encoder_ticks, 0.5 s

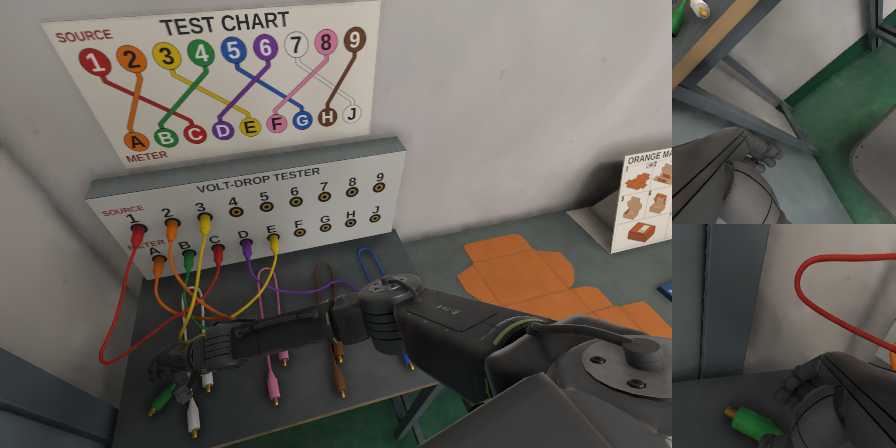R joints 44 6 -89 70 28 -23 58, 444 178 901, -15 44 -89, 82 55 14, 29, tips 12 19 105, 20 60 105, 5 60 105, -8 34 55, -18 32 50. L joints -52 5 0 114 0 -45 0, 124 223 792, -34 6 -94, -94 4 34, 81, tips 13 10 103, 18 -89 104, 3 -90 105, -11 -90 102, -24 -88 86. Torso joints 904. Base. Head -26 47. Camera 123 -34 1575, 61 -30 -73, -43 -90 0
2554,2112,1035,2841,2372,1791,2707,29,12,19,105,20,60,105,5,60,105,-8,34,55,-18,32,50,1458,2102,2047,3349,2049,1531,2052,81,13,10,103,18,-89,104,3,-90,105,-11,-90,102,-24,-88,86,904,0,0,2048,1755,2583

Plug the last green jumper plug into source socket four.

2517,2064,1047,2757,2332,1820,2705,29,12,19,105,20,60,105,5,60,105,-9,34,55,-18,33,50,1458,2102,2047,3349,2049,1531,2052,81,13,10,103,18,-89,104,3,-90,105,-11,-90,102,-24,-88,86,905,0,0,2048,1756,2582
